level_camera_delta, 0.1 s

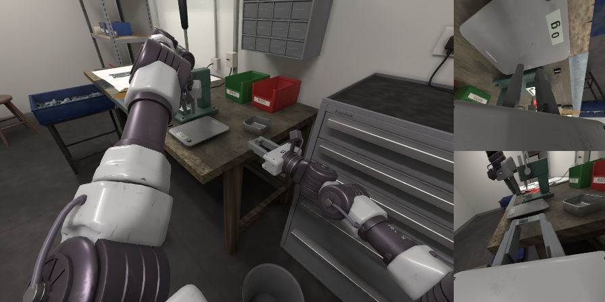R 89 347 539, -60 0 80, 80 0 60, 36. L -151 345 750, -1 95 30, -100 0 -4, 22. Camera 439, 0 58 81, 100 0 0

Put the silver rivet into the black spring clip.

R500500500500500500466 L500536500
